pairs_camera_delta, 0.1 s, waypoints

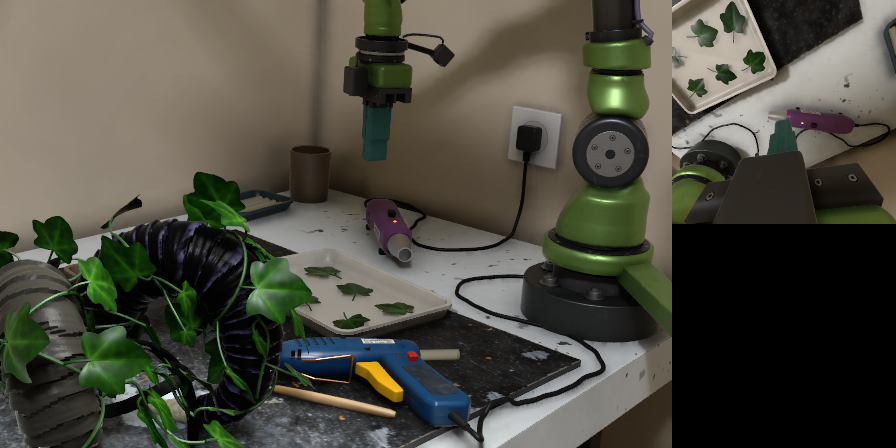R 52 -99 1357, -5 96 28, -43 -28 86, 0. Camera 1194, 5 -96 -29

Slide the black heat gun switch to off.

position x=+22 y=+8 z=+66 rotation rx=+0.8 ry=-8.4 rz=-2.5 grip=+1
